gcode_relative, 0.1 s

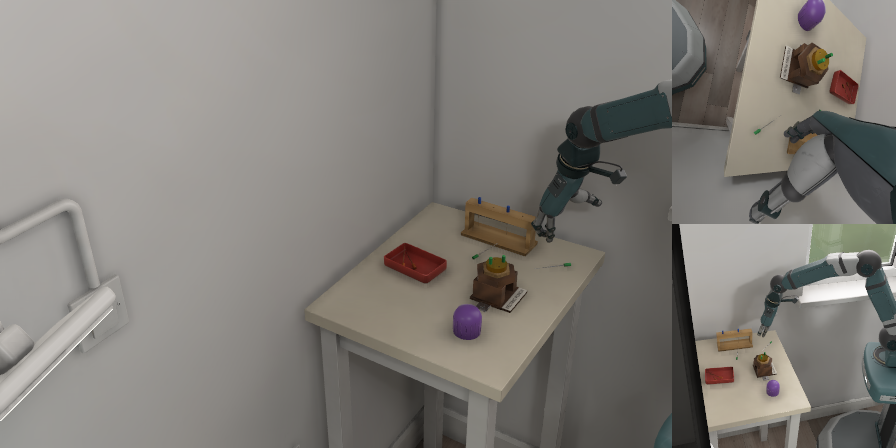R 579 -138 98, 7 -63 -78, 37 74 -56, 96, tips 15 -12 123, 21 106 124, 4 107 125. Camera -292 991 923, 72 -46 -51, -56 -82 -5

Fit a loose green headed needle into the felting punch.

G91 G1 X0.0 Y0.0 Z0.0 A0.0 B0.0 C0.0 S91.0
M100 (index) -2.0 0.0 0.0
M100 (middle) 0.0 -25.0 -8.0
